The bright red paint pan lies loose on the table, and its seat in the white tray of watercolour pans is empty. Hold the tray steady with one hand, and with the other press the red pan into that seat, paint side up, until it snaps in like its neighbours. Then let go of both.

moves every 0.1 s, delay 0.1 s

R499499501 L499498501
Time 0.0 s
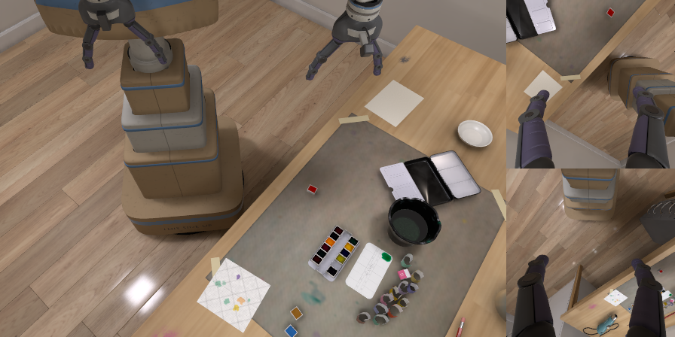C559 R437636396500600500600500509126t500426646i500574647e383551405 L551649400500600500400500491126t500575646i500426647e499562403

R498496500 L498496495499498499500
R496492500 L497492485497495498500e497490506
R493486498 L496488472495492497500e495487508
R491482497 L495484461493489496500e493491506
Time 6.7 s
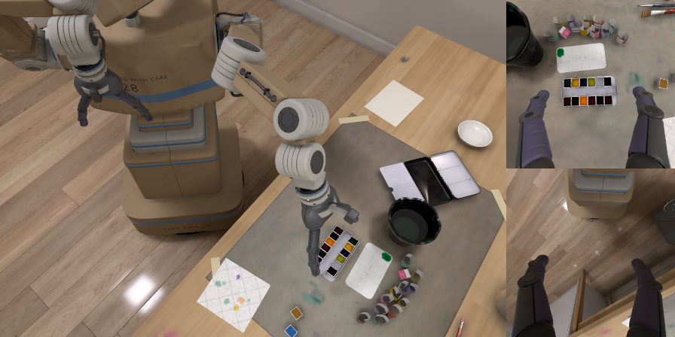C559 R422674387500600500600500509126t500426646i500574647e371610408 L545692319539587469436501423126t500575646i500426647e494638392

R499504502e501507499 Le502509497
Re500502498
hold
hold
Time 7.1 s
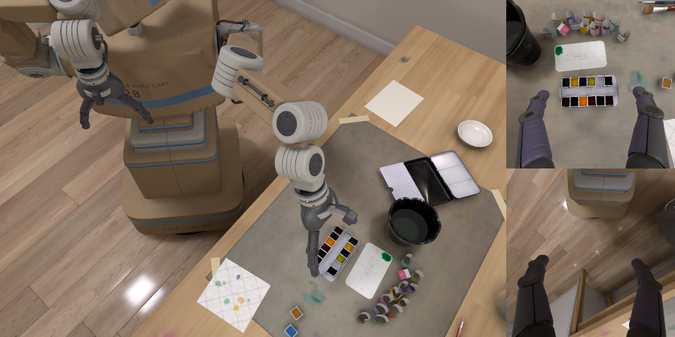C559 R422675387500600500600500509126t500426646i500574647e371611408 L545693319539587468436500423126t500575646i500426647e493639391

hold
hold
L501506502
L502514501
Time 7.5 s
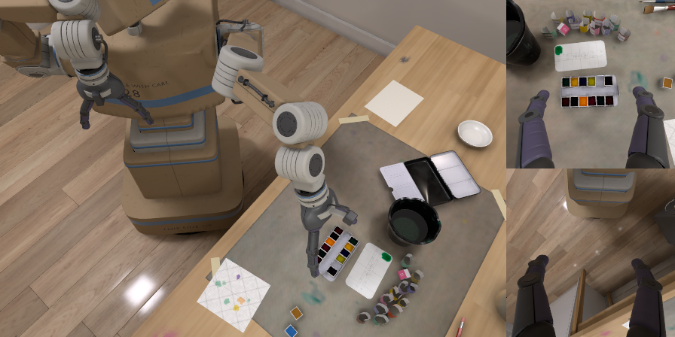C559 R422675387500600500600500509126t500426646i500574647e371611408 L545694319538587468436500423126t500575646i500426647e493640391

L502519501
L502518501
L501513501
L499508502
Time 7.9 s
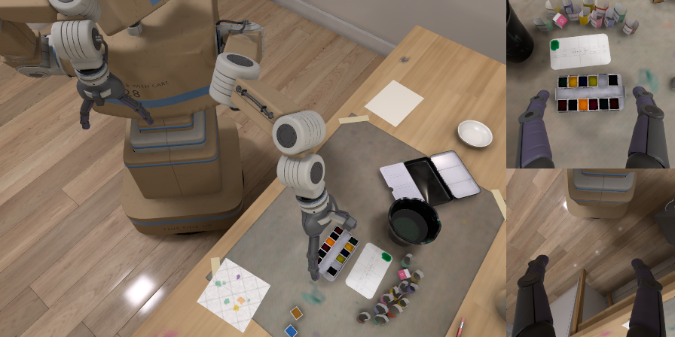C559 R422676387500600500600500509126t500426646i500574647e371611408 L546701318538587468436500423126t500575646i500426647e491644389

hold
L499500502
hold
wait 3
L500499500
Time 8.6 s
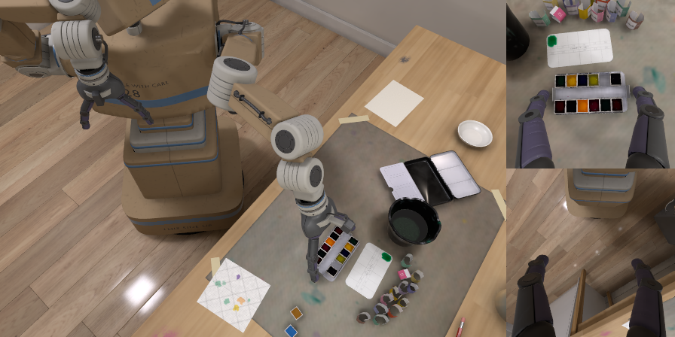C559 R422676387500600500600500509126t500426646i500574647e371611408 L546703319538587468436500423126t500575646i500426647e490644389

hold
hold
hold
Lt500488500i500512500
hold
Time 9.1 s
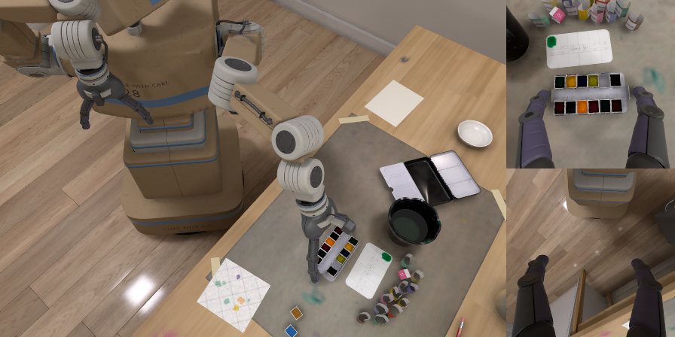C559 R422676387500600500600500509126t500426646i500574647e371611408 L546702318539587468436500423126t500573646i500427647e491644389

L499499501t500488500i500512500
Lt500498501i500505502
Lt500494503i500512504
Lt500490504i500518505
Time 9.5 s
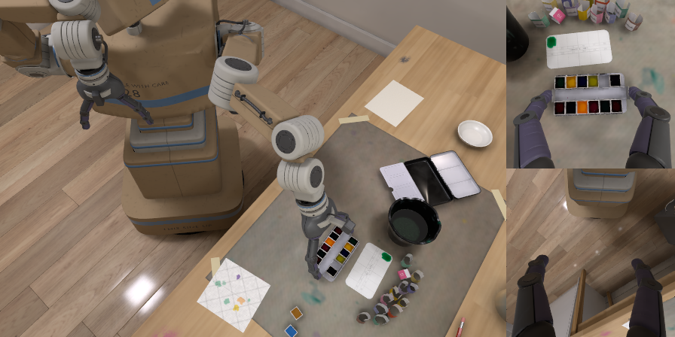C559 R422676387500600500600500509126t500426646i500574647e371611408 L546702318539587468436500423115t500566647i500434647e491644389

hold
Lt500488502i500519503
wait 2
L500500502
L499498502500501500500
L498497503500504500500
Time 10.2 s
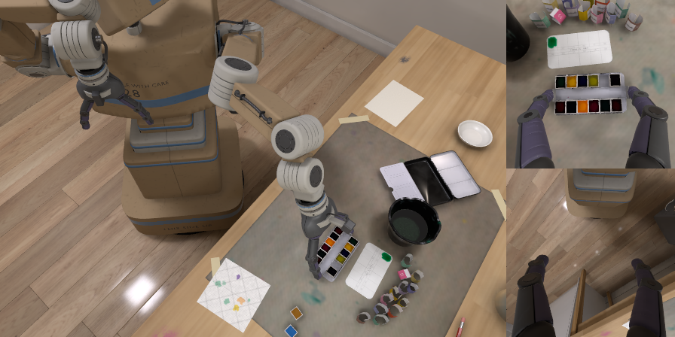C559 R422676387500600500600500509126t500426646i500574647e371611408 L546702318539587468436500423114t500566647i500435648e491644389

L498496504500508500500
L497496506500512500500
L496496508500516500500
L495497509499518500500
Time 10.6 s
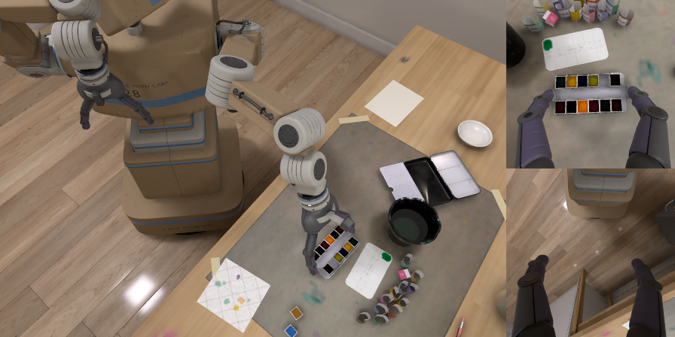C559 R422676387500600500600500509126t500426646i500574647e371611408 L545701320531587461422500437114t500566647i500435648e488643390

L496498508499518500500e500494503
L496498508500518500500e504492504
L496498508501518500500e507495502
L495498508500519500500e509497500
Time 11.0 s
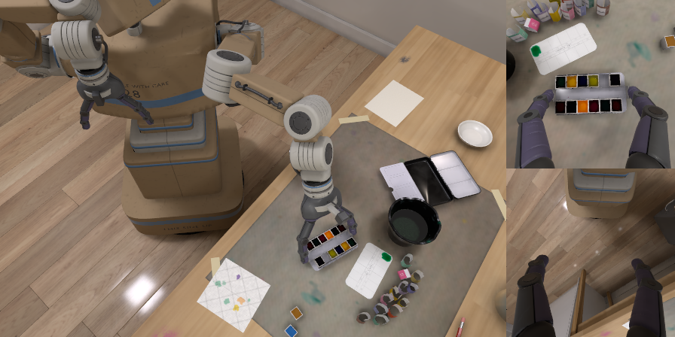C559 R422676387500600500600500509126t500426646i500574647e371611408 L543701323520587454408500461114t500566647i500435648e488641391

L496498508500519500500e511496501
L497498508500518500500e514493503
L496499508500518500500e516491504
L496498508500519500500e519490505
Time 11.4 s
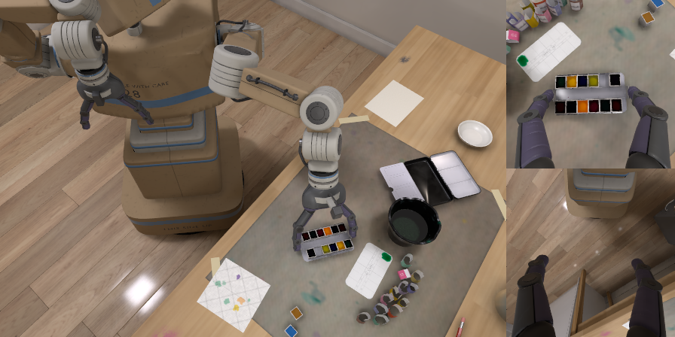C559 R422676387500600500600500509126t500426646i500574647e371611408 L542701326508586450401500484114t500566647i500435648e493637393

L496498507500518500500e521490505
L496498507500518500500e522492505
L496498508501519500500e523494505
L496499508501518500500e524495505
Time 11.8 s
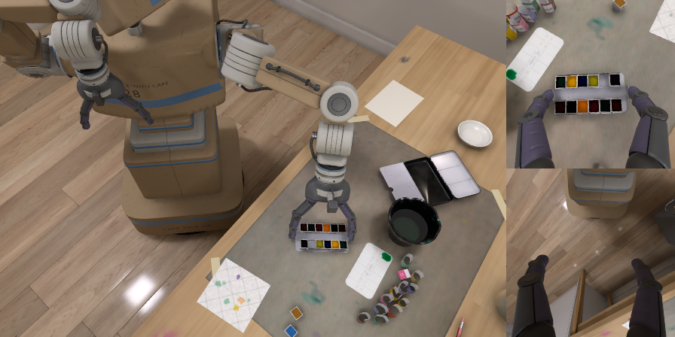C559 R422676387500600500600500509126t500426646i500574647e371611408 L540701329493587451401500514114t500566647i500435648e501633395

L496498507500518500500e525495506
L496498507500518500500e525498506
L496498506500517500500e524500505
L497499505500514500500e521500505
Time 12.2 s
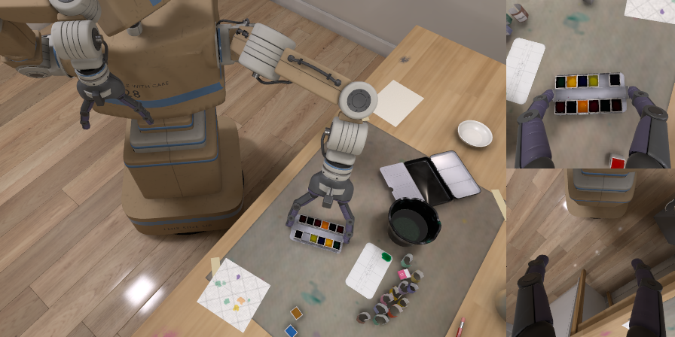C559 R422676387500600500600500509126t500426646i500574647e371611408 L538701331482587454407500536114t500566647i500435648e510631398

L498499505500511500500e517502503
L498500504500508500500e512504501
L498502503e508504499
L498502501500502501500
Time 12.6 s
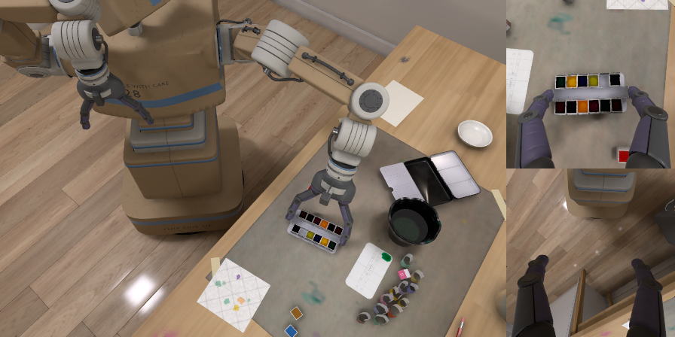C559 R422676387500600500600500509126t500426646i500574647e371611408 L538702332476587456412500547114t500565647i500435647e515631399

hold
L499500501500500500500
hold
hold
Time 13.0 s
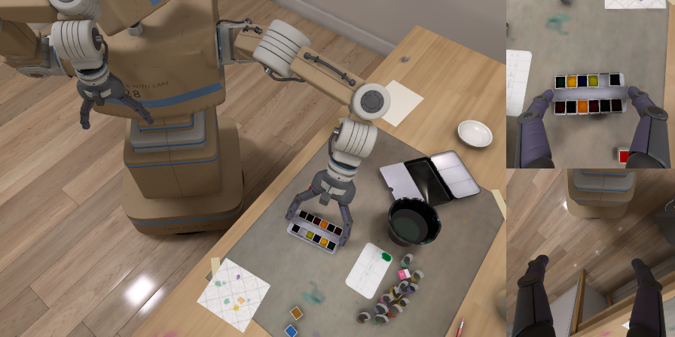C559 R422676387500600500600500509126t500426646i500574647e371611408 L538702332476587456412500548114t500565647i500435647e516632399

Lt500494501i500509502
Lt500499500i500500501
Lt500502500i500498500
Lt500504500i500496500
L499500501
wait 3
L499498501
L499494501
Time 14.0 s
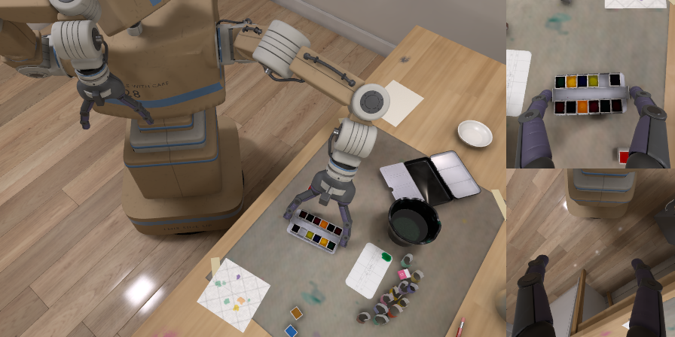C559 R422676387500600500600500509126t500426646i500574647e371611408 L538702332476587456412500548123t500570647i500430647e516632399

L499487501
L499480502t500501500e506492508
L499481502i500499500e507492509
L499489501t500501500
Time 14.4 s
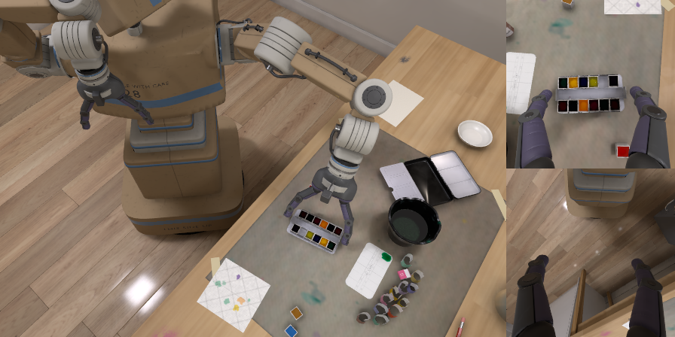C559 R422676387500600500600500509126t500426646i500574647e371611408 L538697332476587456412500548124t500571647i500430647e517628402

hold
L498498501
Li500500499
hold
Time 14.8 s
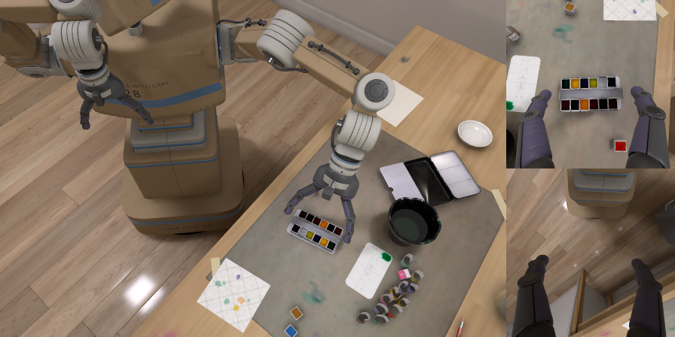C559 R422676387500600500600500509126t500426646i500574647e371611408 L538696332476587456412500548126t500572646i500429647e517628403

hold
L499499503500500499500t500494500i500505500
L499498506501500499500t500488499i500512500
L498497508502500499500t500489499i500512500
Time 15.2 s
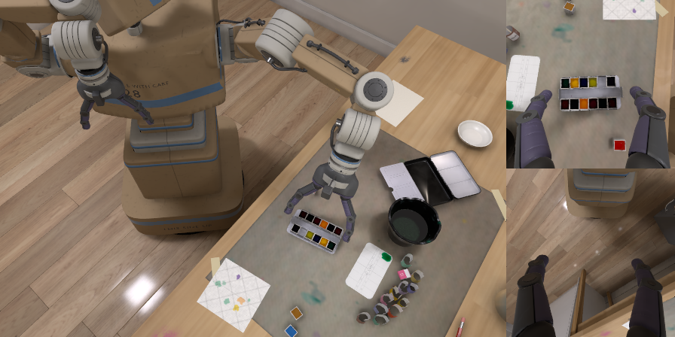C559 R422676387500600500600500509126t500426646i500574647e371611408 L538695333477587457412500548109t500563646i500438647e516628403

L498497510503501499500t500492500i500511500
L498497511503501498500t500494500i500511500
L498497511503500498500t500495500i500512500
L497498511503500498500t500495500i500512500
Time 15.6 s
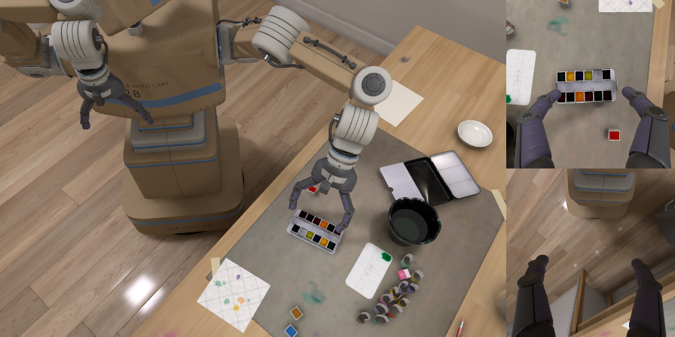C559 R422676387500600500600500509126t500426646i500574647e371611408 L537695337478589460412500548090t500555646i500449647e514626403

L498498512503501498500t500493500i500512500
L498497512503501498500t500492500i500512500
L498497511503500498500t500492500i500512500e498495504
L498497511503500498500t500492500i500512500e498494505
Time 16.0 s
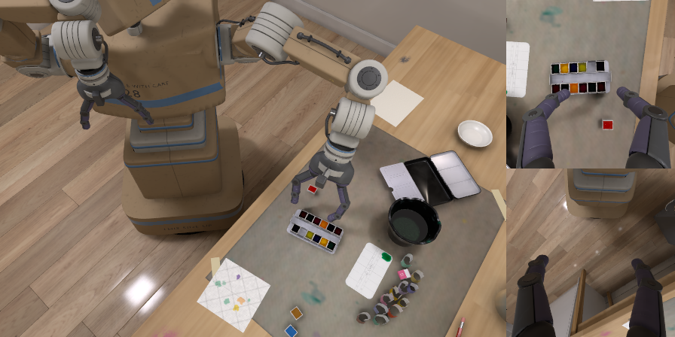C559 R422676387500600500600500509126t500426646i500574647e371611408 L537695342481592465413500549064t500546646i500465647e511624404

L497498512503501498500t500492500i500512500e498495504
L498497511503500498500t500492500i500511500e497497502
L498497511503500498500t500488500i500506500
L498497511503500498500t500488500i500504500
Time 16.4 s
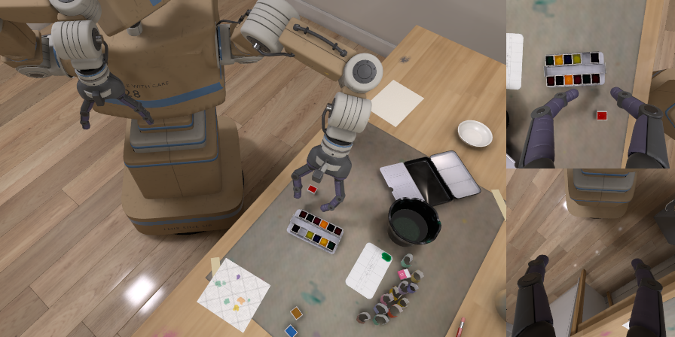C559 R422676387500600500600500509126t500426646i500574647e371611408 L536694347483593469413501549041t500534646i500476647e509622406

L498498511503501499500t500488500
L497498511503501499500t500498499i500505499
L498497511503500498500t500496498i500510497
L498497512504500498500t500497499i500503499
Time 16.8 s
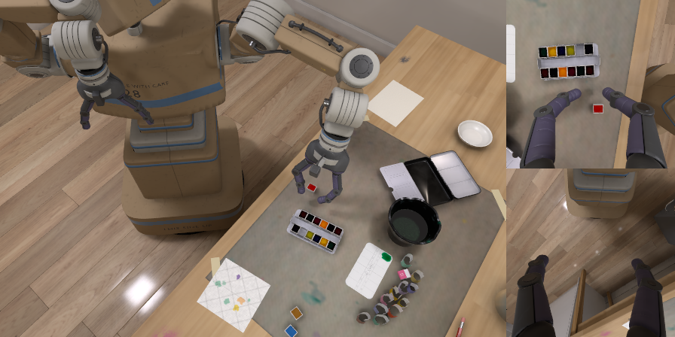C559 R422676387500600500600500509126t500426646i500574647e371611408 L536694351485595473413501550027t500526645i500482645e506621407

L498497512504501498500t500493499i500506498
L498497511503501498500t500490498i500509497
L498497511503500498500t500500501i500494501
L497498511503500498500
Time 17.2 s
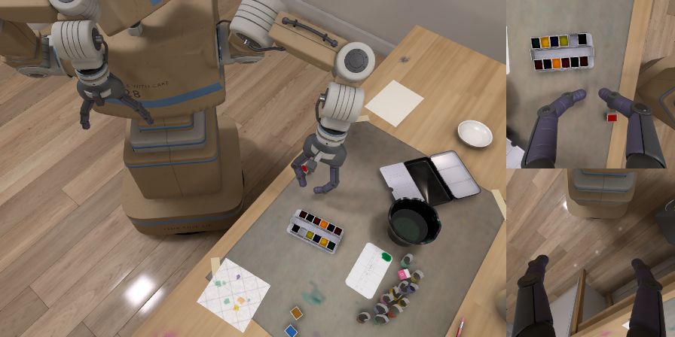C559 R422676387500600500600500509126t500426646i500574647e371611408 L536693355487596477414500550015t500519644i500487644e503620407

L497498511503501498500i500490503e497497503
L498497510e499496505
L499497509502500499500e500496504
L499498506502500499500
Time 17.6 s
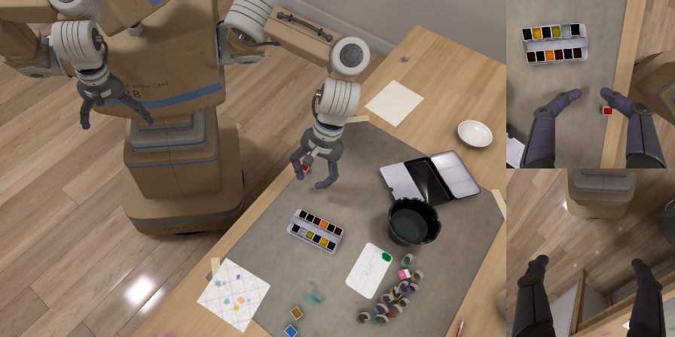C559 R422676387500600500600500509126t500426646i500574647e371611408 L535693359489597481414500551029t500523646i500477647e501618409

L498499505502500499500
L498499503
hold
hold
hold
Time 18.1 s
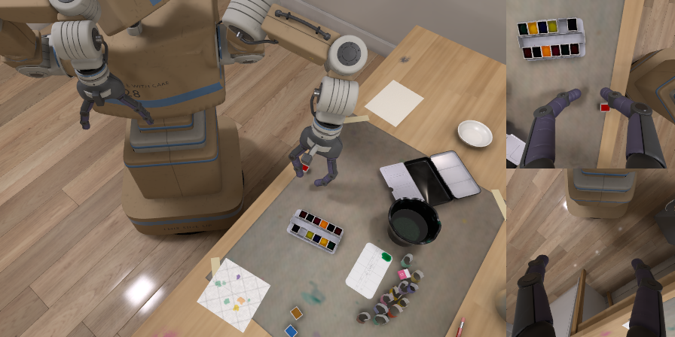C559 R422676387500600500600500509126t500426646i500574647e371611408 L535693360489598482414500551029t500523646i500477647e501618410

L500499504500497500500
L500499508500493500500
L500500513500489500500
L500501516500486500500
